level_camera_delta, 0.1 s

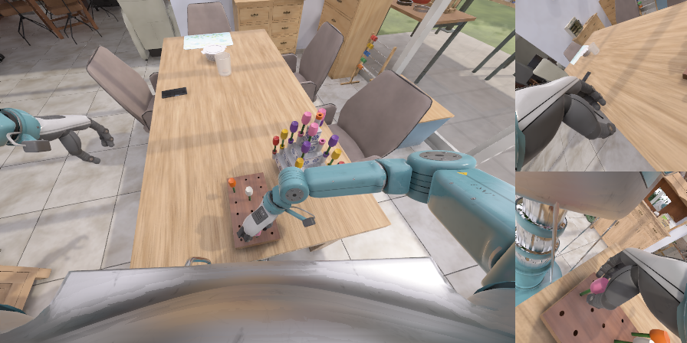R -2 556 132, 0 100 0, -88 0 -47, 38, tips 15 20 124, 21 73 125, 4 73 125. L -414 353 292, 0 100 0, -7 0 -100, 41, tips 15 -19 124, 21 -75 126, 4 -75 125. Base. Head -2 57. Camera 671, 0 84 54, 100 0 0

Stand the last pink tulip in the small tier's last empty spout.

R500500500500500500489t501510500i500490500m500490500 L500500500500500500501t500500500i500499500m500499500 B500500500
